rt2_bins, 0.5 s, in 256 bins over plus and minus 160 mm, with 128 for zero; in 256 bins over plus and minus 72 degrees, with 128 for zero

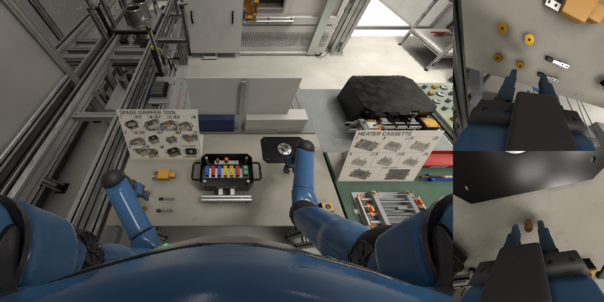R 514 -351 40, 0 0 -100, 0 -100 0, 38. L 337 399 112, 0 0 -100, 17 -98 0, 48. Base. Head 0 58. Camera 99 0 906, 53 0 -85, 0 -100 0

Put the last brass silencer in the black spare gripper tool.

0 128 129 119 128 128 128 235 128 128 128 128 128 128 125 128 128 128 128 128
